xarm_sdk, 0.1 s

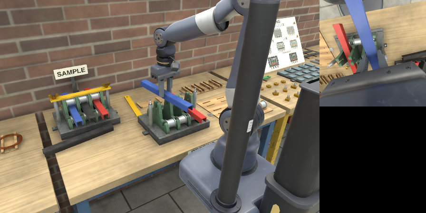R 369 101 201, -1 0 -100, -14 99 0, 28. Base. Camera -374 558 633, 75 -44 -50, -50 -86 0
arm.set_servo_cartesian([369.0, 100.7, 200.7, 179.8, -0.6, -171.9])
arm.set_gripper_position(216)
base.move(0.0, 0.0, 0.0)

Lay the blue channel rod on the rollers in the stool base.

arm.set_servo_cartesian([367.9, 85.6, 183.4, 179.8, -0.6, -177.9])
arm.set_gripper_position(3)
base.move(0.0, -0.1, 0.0)
